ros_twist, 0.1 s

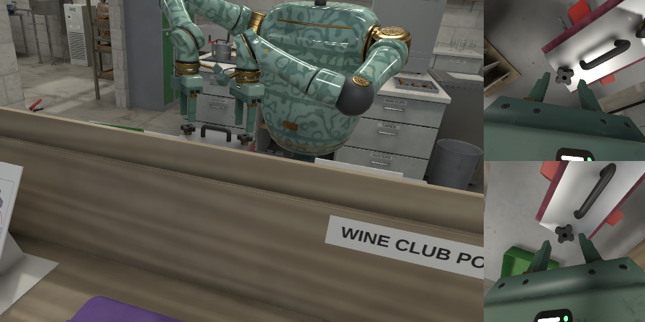R 467 -170 191, -1 -1 -100, 41 91 -1, 54. L 411 -5 192, 0 1 -100, -42 -91 -1, 54. Base. Camera 1197 553 527, -74 -52 -42, -60 80 7

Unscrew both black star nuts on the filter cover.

right_twist: {linear: {x: 0.005, y: 0.000, z: -0.095}, angular: {x: -0.01, y: -0.08, z: -0.09}}
right_gripper: {position: 0.054}
left_twist: {linear: {x: -0.027, y: 0.003, z: -0.055}, angular: {x: 0.00, y: 0.00, z: 0.00}}
left_gripper: {position: 0.054}
cmd_vel: {linear: {x: 0.000, y: 0.000}, angular: {z: 0.00}}
